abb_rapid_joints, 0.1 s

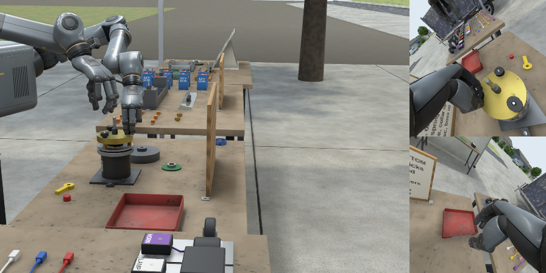R joints 127 68 -120 100 89 -57 71, 672 -223 292, 0 0 -100, 97 -25 0, 33, tips 17 22 123, 26 71 125, 6 72 125, -13 41 67. L joints 101 60 -96 107 99 -37 11, 595 19 165, 0 0 -100, -56 83 0, 16, tips 13 -30 124, 25 -62 124, 6 -62 125, -13 -40 60. Torso joints 542. Base. Camera 1490 -1343 591, -40 87 -27, 91 42 1
T_ROB_R: MoveAbsJ [127.0,68.2,-120.1,100.4,88.9,-57.1,70.5], vmax, fine, tool0;
T_ROB_R: g_MoveTo 32.7;
T_ROB_R: Set_thumb [16.9,22.1,123.5];
T_ROB_R: Set_index [25.7,71.1,124.6];
T_ROB_R: Set_middle [5.6,71.6,124.6];
T_ROB_R: Set_ring [-13.1,40.5,66.6];
T_ROB_L: MoveAbsJ [101.4,59.6,-96.2,107.1,99.2,-37.1,10.9], vmax, fine, tool0;
T_ROB_L: g_MoveTo 15.9;
T_ROB_L: Set_thumb [13.4,-29.6,123.5];
T_ROB_L: Set_index [24.9,-62.2,124.1];
T_ROB_L: Set_middle [5.6,-61.9,124.7];
T_ROB_L: Set_ring [-13.2,-40.2,59.7];
Set_torso [541.7];
Set_base [0.0,0.0,0.0];

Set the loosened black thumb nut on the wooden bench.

T_ROB_R: Set_thumb [16.6,22.1,124.0];
T_ROB_R: Set_index [25.3,71.3,124.6];
T_ROB_R: Set_middle [5.6,71.4,124.8];
T_ROB_R: Set_ring [-13.2,40.7,66.4];
T_ROB_L: MoveAbsJ [103.3,60.1,-98.6,109.0,93.2,-35.9,21.6], vmax, fine, tool0;
T_ROB_L: g_MoveTo 1.3;
T_ROB_L: Set_thumb [19.1,-50.9,116.8];
T_ROB_L: Set_index [24.0,-54.7,121.6];
T_ROB_L: Set_middle [5.6,-52.7,120.9];
T_ROB_L: Set_ring [-13.2,-41.2,58.0];
